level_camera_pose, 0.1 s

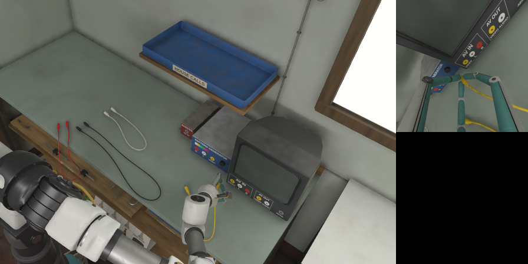R 180 1208 819, 36 58 73, -25 81 -53, 8, tips 0 -9 198, 10 4 199, -11 4 198. Base. Camera 1283, 6 74 67, 100 -8 0
R545802455536558573475581447008t500500500i500500500m500500500 B500500500

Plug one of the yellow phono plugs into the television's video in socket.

R549806452547558567467581452000t499500500i490498497m509499497
